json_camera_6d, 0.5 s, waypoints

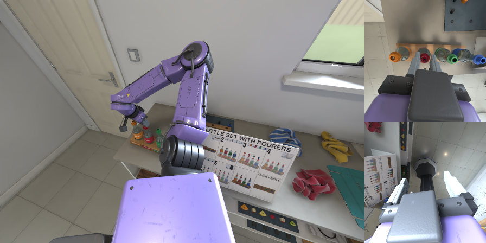R 438 272 114, 0 70 72, 9 71 -69, 94. L -211 10 683, 18 41 89, 87 36 -34, 27. Base. Head 85 46. Camera 704, 0 -70 -72
{"right": {"position": [0.438, 0.272, 0.114], "rotation": [0.996, -0.062, 0.060, 0.086, 0.714, -0.695], "gripper": 0.094}, "left": {"position": [-0.211, 0.010, 0.683], "rotation": [0.461, -0.837, 0.294, 0.869, 0.358, -0.343], "gripper": 0.027}, "base": [0.000, 0.000, 0.000], "head": [1.483, 0.798]}

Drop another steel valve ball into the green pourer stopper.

{"right": {"position": [0.438, 0.272, 0.114], "rotation": [0.996, -0.062, 0.060, 0.086, 0.714, -0.695], "gripper": 0.094}, "left": {"position": [-0.149, -0.015, 0.694], "rotation": [0.437, -0.821, 0.368, 0.888, 0.329, -0.321], "gripper": 0.027}, "base": [0.000, 0.000, 0.000], "head": [1.481, 0.798]}
